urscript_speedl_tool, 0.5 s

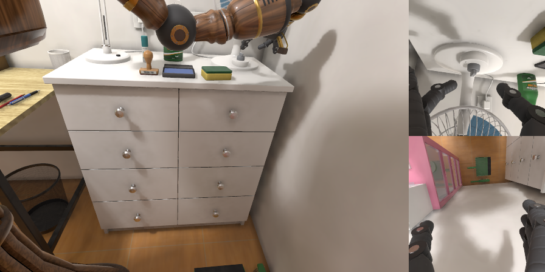R 294 -191 290, 0 100 0, -12 0 99, 126, tips 0 -75 145, 23 74 147, 0 74 147, -23 74 147. L 185 113 788, -31 65 69, -91 0 -41, 58, tips 0 39 145, 23 -94 137, 0 -37 147, -23 -96 135. Camera 1075, 4 54 84, 100 -8 0

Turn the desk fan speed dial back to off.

speedl(in_tool([0.000, 0.000, 0.000, 0.00, 0.00, 0.00]), a=5) # right
rq_move(0) # right
set_thumb([0.000, 0.000, 0.000]) # right
set_index([0.000, 0.000, 0.000]) # right
set_middle([0.000, 0.000, 0.000]) # right
set_ring([0.000, 0.000, 0.000]) # right
speedl(in_tool([0.015, 0.016, -0.082, 0.16, -0.07, 0.19]), a=5) # left
rq_move(134) # left
set_thumb([0.000, 0.000, 0.000]) # left
set_index([0.000, -0.002, 0.000]) # left
set_middle([0.000, 0.000, 0.000]) # left
set_ring([0.000, -0.004, -0.003]) # left
